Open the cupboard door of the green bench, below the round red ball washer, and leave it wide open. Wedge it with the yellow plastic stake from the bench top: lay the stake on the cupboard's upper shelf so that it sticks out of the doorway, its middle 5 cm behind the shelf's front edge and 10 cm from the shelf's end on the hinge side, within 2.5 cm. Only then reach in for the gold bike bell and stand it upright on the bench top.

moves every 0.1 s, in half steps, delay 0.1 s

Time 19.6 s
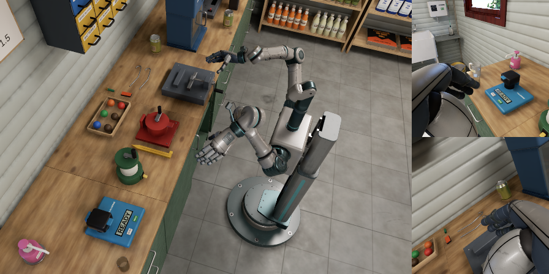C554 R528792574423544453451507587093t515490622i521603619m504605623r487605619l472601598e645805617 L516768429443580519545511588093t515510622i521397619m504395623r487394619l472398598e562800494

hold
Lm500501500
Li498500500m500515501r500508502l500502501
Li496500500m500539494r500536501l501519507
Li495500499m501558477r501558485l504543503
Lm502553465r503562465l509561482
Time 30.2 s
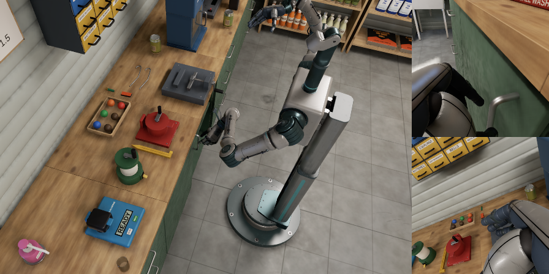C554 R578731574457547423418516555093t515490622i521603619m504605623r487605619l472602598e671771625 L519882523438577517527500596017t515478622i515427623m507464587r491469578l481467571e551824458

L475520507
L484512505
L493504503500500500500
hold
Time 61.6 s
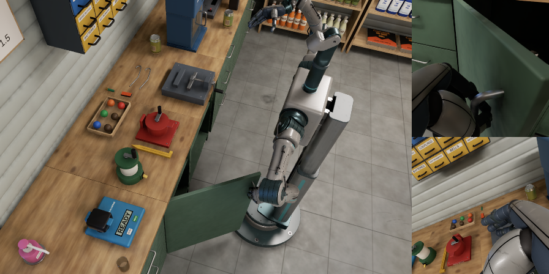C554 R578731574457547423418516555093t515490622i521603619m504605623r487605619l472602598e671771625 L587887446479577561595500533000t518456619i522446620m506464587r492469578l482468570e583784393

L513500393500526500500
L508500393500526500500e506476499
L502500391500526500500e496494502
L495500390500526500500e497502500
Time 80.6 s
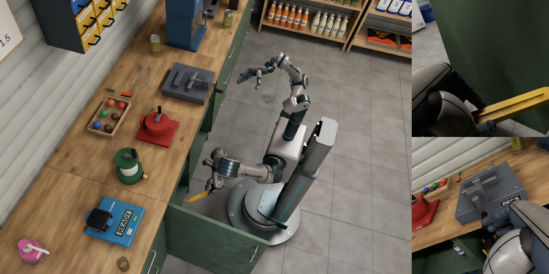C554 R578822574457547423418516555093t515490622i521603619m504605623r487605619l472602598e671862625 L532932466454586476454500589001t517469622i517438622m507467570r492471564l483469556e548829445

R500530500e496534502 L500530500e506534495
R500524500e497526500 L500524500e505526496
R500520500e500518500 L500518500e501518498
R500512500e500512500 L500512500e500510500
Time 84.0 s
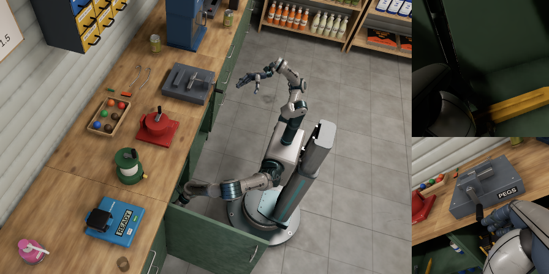C554 R578831574457547423418516555093t515490622i521603619m504605623r487605619l472602598e671871625 L474951441450585515527500596001t517469622i517438622m507467570r492471564l483469556e552847426

hold
hold
hold
hold
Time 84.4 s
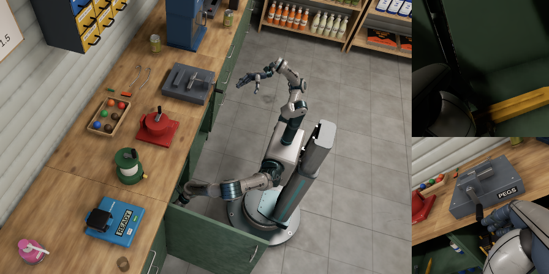C554 R578831574457547423418516555093t515490622i521603619m504605623r487605619l472602598e671871625 L474951441450585515527500596001t517469622i517438622m507467570r492471564l483469556e552847426

hold
L498500499t502478491i503522492r500500499
Lt501492498i501508498
Lt500501500i500499500r499500500l499500500
Lt500503500i499497500r499500500l499500500
Lt500505499i499496500r500500499l501500500
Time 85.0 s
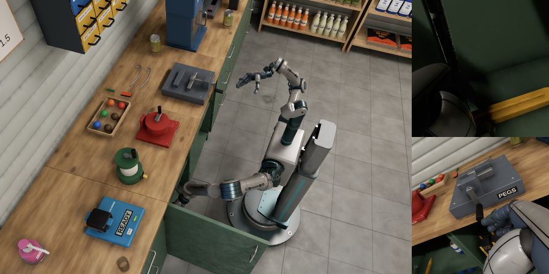C554 R578831574457547423418516555093t515490622i521603619m504605623r487605619l472602598e671871625 L474951441450585515527500596002t516469622i517437622m507467570r492471564l483469556e552847426

Lt499517499i499483500m500500506r500499505l500499504
Lt499525500i499475500m500499506r500499506l500500506
Lt499520500i499480499m500498509l500499510
Li499489499m500497509r500500506l501501508
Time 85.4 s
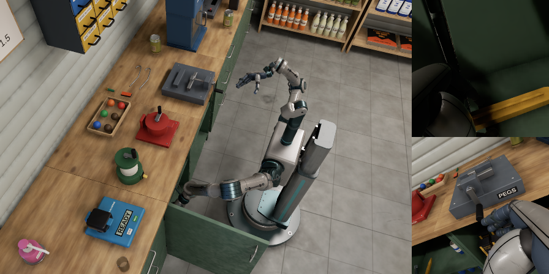C554 R578831574457547423418516555093t515490622i521603619m504605623r487605619l472602598e671871625 L474951441450585515527500596024t516484622i516422623m507467574r492471568l482469559e552847426

Lm499497508r500500506l500499508
Lt499500500m499498507
Lr500499503
Lm500500503l500499502
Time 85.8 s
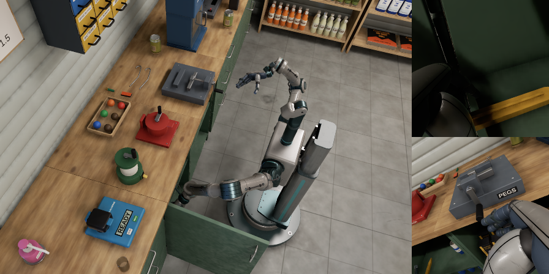C554 R578831574457547423418516555093t515490622i521603619m504605623r487605619l472602598e671871625 L474951441450585515527499596042t515495622i515411622m506464584r492470576l482469568e552847426

Lt500499500r500499501
hold
Ll501500501
hold
hold
hold
hold
hold
Lt499499500
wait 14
Lt500499500
hold
Lt501499500
hold
Lt502499500
Lt500500501
hold
hold
hold
Lt498501499
hold
hold
hold
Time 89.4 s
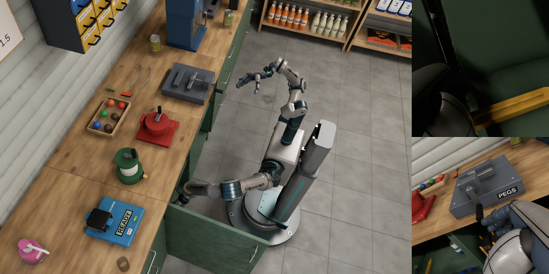C554 R578831574457547423418516555093t515490622i521603619m504605623r487605619l472602598e671871625 L474951441450585515527499596042t515494622i515411622m506464587r492469578l482468570e552847426

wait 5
L500498500
hold
L499498502
L500488503500502500500
L498474503t501500500
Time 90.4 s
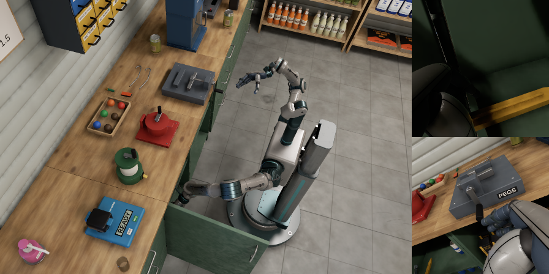C554 R578831574457547423418516555093t515490622i521603619m504605623r487605619l472602598e671871625 L474950441450585515528499596042t514494622i515411622m506464587r492469578l482468570e552847426

L494462508500506500500
L491456516500510503500
L483454527502518504500
L474456536504526505500
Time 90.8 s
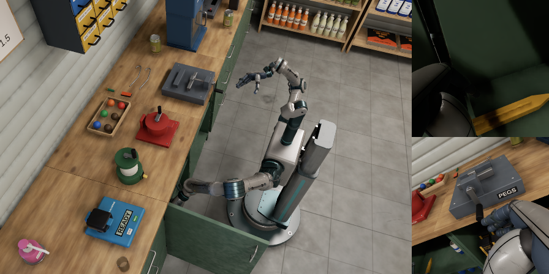C554 R578831574457547423418516555093t515490622i521603619m504605623r487605619l472602598e671871625 L472942444450585518533500594042t515494622i515411622m506464587r492469578l482468570e555843425

L468460544504532508500
L466464547506534509500
L469466547506534509500
L472462549506534509500
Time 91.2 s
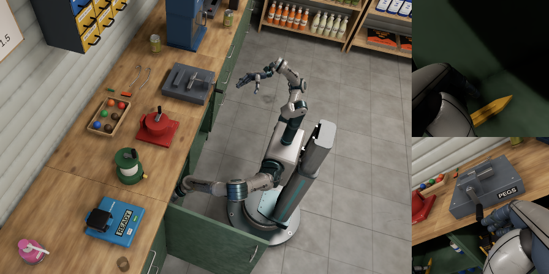C554 R578831574457547423418516555093t515490622i521603619m504605623r487605619l472602598e671871625 L465933454452581532554499584042t515494622i515411622m506464587r492469578l482468570e558841422

L474458553507532510500
L479454554507532510500
L481452550507530510500
L484456543506526509500
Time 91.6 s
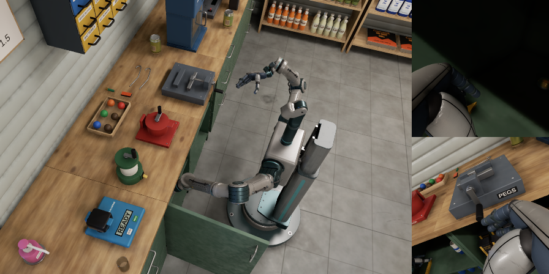C554 R578831574457547423418516555093t515490622i521603619m504605623r487605619l472602598e671871625 L460924466456576547573500568042t515494622i515411622m506464587r492469578l482468570e560841420

L487464535504522508500
L493474527504516505500
L497486515503508502500
hold
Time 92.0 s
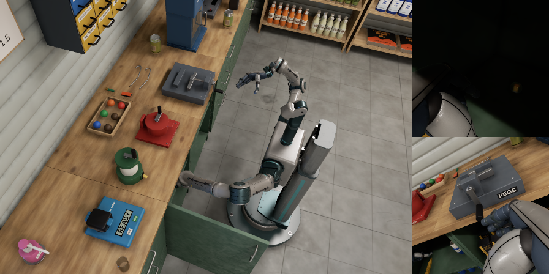C554 R578831574457547423418516555093t515490622i521603619m504605623r487605619l472602598e671871625 L458917473460573556582502557042t515494622i515411622m506464587r492469578l482468570e561841419

hold
hold
hold
L500500500
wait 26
